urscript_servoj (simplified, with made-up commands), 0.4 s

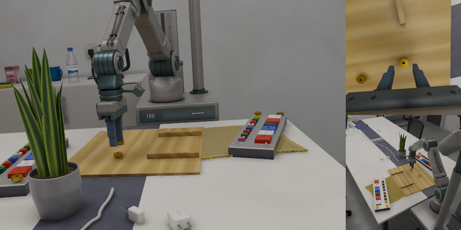R joints 13 44 1 86 -1 51 -91, 631 -124 63, 0 0 -100, 98 -19 0, 40. Torso joints 431. Base. Camera 1643 88 355, -97 -4 -22, -3 100 -7
servoj([0.2282, 0.7635, 0.0197, 1.4935, -0.0141, 0.8858, -1.5799])
rq_move(163)
set_torso([0.431])
set_base([0.000, 0.000, 0.0000])

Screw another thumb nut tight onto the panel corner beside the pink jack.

servoj([0.2266, 0.7886, 0.0190, 1.5020, -0.0163, 0.8503, -1.5742])
set_base([0.000, 0.000, 0.0003])
